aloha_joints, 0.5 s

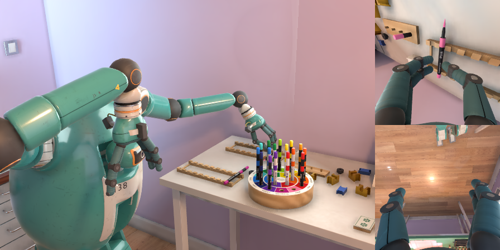R joints 108 78 -60 129 122 -99 0, 303 -189 334, 0 0 -100, 18 98 0, 126, tips 0 -75 146, 12 74 147, -12 74 147. L joints -6 64 33 70 77 -66 -44, 347 743 59, 53 6 -84, -84 15 -52, 16, tips 0 17 145, 12 -16 146, -12 -16 146. Torso joints 476. Base. Camera 829 -924 764, -44 84 -33, 89 45 -5
[-0.103, 1.113, 0.578, 1.222, 1.339, -1.159, -0.768, 0.13, 0.000, 0.017, 0.145, 0.012, -0.016, 0.146, -0.012, -0.016, 0.146, 1.883, 1.356, -1.046, 2.243, 2.129, -1.728, -0.002, 1.00, 0.000, -0.075, 0.146, 0.012, 0.074, 0.147, -0.012, 0.074, 0.147, 0.476, 0.000, 0.000, 0.000]

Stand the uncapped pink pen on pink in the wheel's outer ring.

[-0.094, 1.093, 0.560, 1.207, 1.321, -1.129, -0.793, 0.13, 0.000, 0.017, 0.145, 0.012, -0.016, 0.146, -0.012, -0.016, 0.146, 1.883, 1.355, -1.047, 2.243, 2.129, -1.728, -0.003, 1.00, 0.000, -0.075, 0.146, 0.012, 0.074, 0.147, -0.012, 0.074, 0.147, 0.476, 0.000, 0.000, 0.000]
